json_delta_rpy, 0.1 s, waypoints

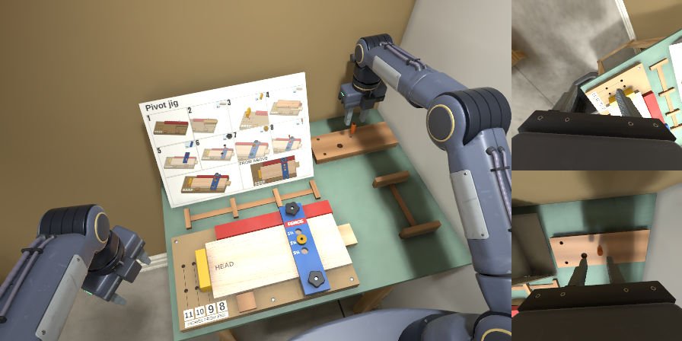R 668 -223 973, -1 0 -100, 1 -100 0, 36. L 330 393 1040, 0 0 -100, 81 -59 0, 73. Base. Camera 81 177 1673, 57 -10 -82, -23 -97 -4

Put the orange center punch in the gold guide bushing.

{"right": {"position": {"x": 8.1, "y": -5.6, "z": -4.2}, "rotation": {"roll": -0.3, "pitch": -0.1, "yaw": 0.5}}, "left": {"position": {"x": -0.3, "y": 0.4, "z": -0.1}}, "base": {"forward": 0.4, "left": 0.1, "turn_left": 0.0}}
